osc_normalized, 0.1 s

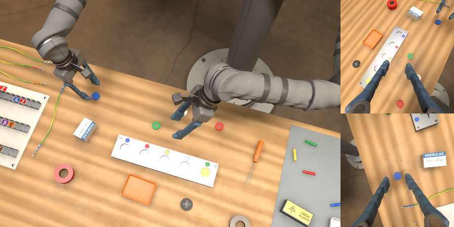R 677 -316 56, -4 28 -96, 99 13 0, 48. L 642 23 119, 41 -29 -86, -77 -61 -16, 50. Camera 945 208 1147, -29 -21 -93, -55 83 -1

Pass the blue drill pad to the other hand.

[0.000, 0.000, 0.000, 0.000, 0.000, 0.000, 0.23, -0.029, -0.082, 0.042, 0.018, -0.015, -0.051, 0.20]
